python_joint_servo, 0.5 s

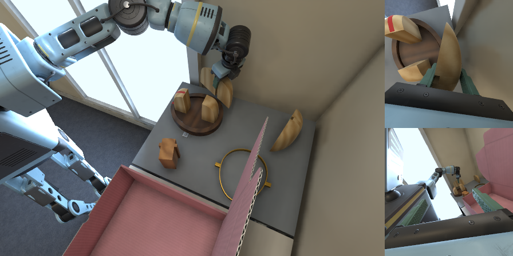R joints 74 33 -22 106 -50 75 -21, 395 -97 1322, -25 97 -7, 95 23 -21, 110. L joints -4 105 -20 53 -62 81 140, 223 796 997, -25 -2 -97, -3 100 -1, 52. Torso joints 486. Base. Camera 629 412 1596, -44 25 -86, 58 81 -6
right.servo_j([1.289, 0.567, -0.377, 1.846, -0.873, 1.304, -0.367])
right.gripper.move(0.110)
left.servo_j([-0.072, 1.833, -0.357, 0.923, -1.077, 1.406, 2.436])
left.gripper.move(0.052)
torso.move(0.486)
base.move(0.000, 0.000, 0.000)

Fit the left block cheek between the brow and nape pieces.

right.servo_j([1.296, 0.567, -0.376, 1.847, -0.873, 1.303, -0.363])
left.servo_j([0.235, 1.985, -0.849, 1.221, -0.824, 1.269, 2.862])
left.gripper.move(0.042)
torso.move(0.485)
